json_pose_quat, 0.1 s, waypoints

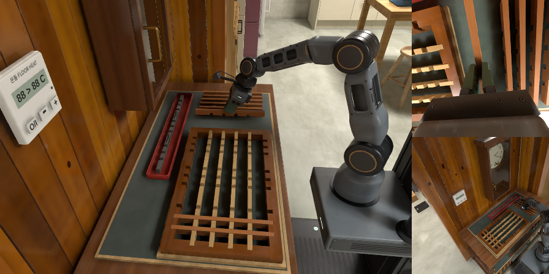R 499 -233 869, 42 0 -91, 1 -100 0, 11. Camera 455 761 1488, 11 -79 -61, -99 -12 -3
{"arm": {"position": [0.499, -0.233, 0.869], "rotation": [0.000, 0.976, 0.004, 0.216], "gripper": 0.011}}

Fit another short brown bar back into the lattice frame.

{"arm": {"position": [0.498, -0.179, 0.872], "rotation": [-0.001, 0.976, 0.003, 0.217], "gripper": 0.000}}
